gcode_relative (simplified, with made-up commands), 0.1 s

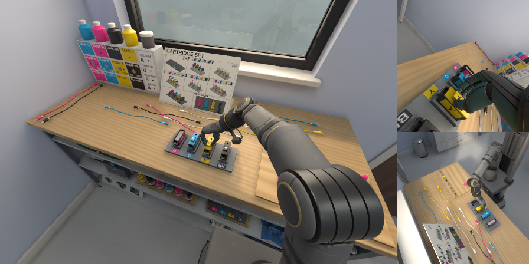R 409 293 74, 1 4 -100, -4 100 4, 11, tips 13 26 105, 20 50 106, 5 49 106. Base. Camera 13 187 553, 65 25 -72, 36 -93 0

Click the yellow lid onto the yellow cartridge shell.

G91 G1 X0.0 Y0.0 Z0.0 A0.0 B0.0 C0.0 S0.0
